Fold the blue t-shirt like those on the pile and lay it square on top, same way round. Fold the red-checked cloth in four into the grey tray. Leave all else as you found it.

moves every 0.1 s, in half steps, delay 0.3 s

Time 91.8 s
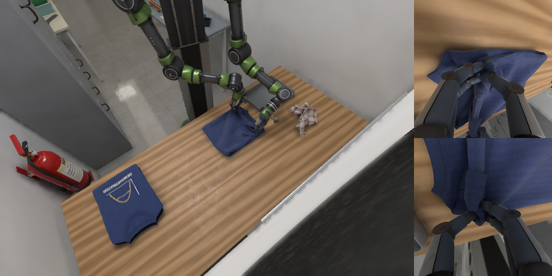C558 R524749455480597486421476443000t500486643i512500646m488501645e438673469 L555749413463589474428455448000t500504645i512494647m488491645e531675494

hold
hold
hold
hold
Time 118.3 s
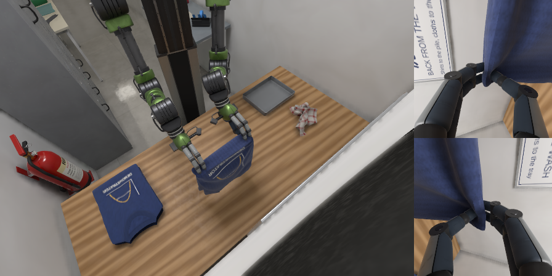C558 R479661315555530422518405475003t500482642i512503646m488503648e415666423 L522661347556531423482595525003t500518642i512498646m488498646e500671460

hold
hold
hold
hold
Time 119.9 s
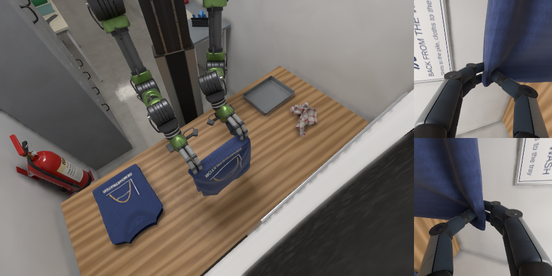C558 R476661314555531422519405476003t500482642i512503646m488503648e411666421 L519661346556531423482595525003t500518642i512498646m488498646e495671458

R498498503500498500500 B502447501
B502443501
B501439501
B502436501
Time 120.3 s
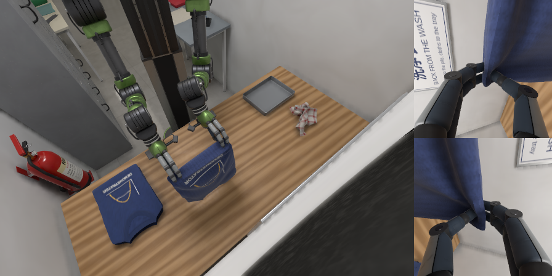C558 R455661307555530422518405476003t500482642i512503646m488503648e394666416 L498661339556531423482595525003t500518642i512498646m488498646e478671453

L496496502 B502434500
B502434500
B502434501
B502435501
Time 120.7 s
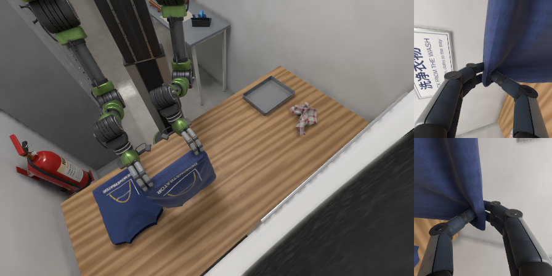C558 R429661299556531423519405476003t500482642i512503646m488503648e369666408 L473661331557531424482595525003t500518642i512498646m488498646e453671445

B502438501
B502441501
B502445501
B501450501
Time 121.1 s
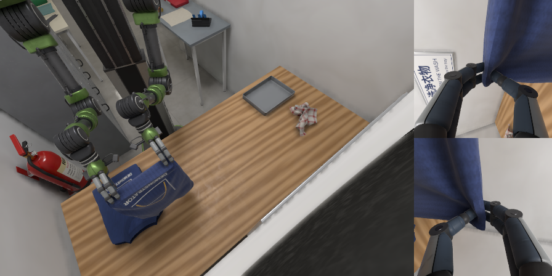C558 R401661290556531423518405475003t500482642i512503646m488503648e341666398 L445661322557531424482595525003t500518642i512498646m488498646e425671436

B501455501
B501461500
B501468500
B501476500
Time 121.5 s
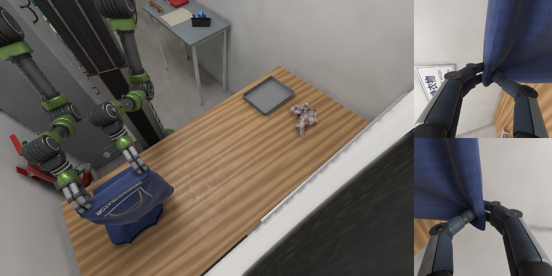C558 R379661283557531423518405475003t500482642i512503646m488503648e318666391 L423661315557531424482595525003t500518642i512498646m488498646e402671429

B501484501
B500492500
hold
hold
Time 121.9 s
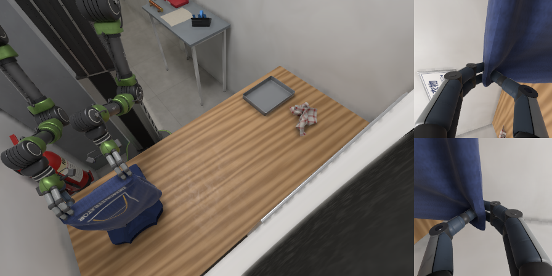C558 R367661279557531423518405476003t500482642i512503646m488503648e304666386 L411660311557531424482595525003t500518642i512498646m488498646e388671424

hold
hold
hold
hold
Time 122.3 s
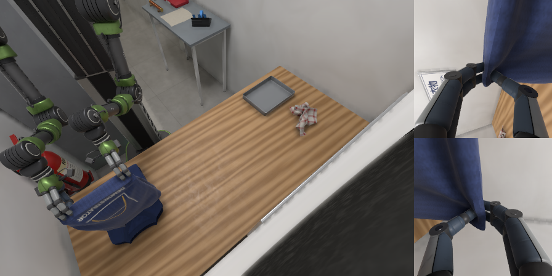C558 R367661279556531423519405476003t500482642i512503646m488503648e302666386 L411661311557531424482595525003t500518642i512498646m488498646e386671424

hold
hold
hold
hold
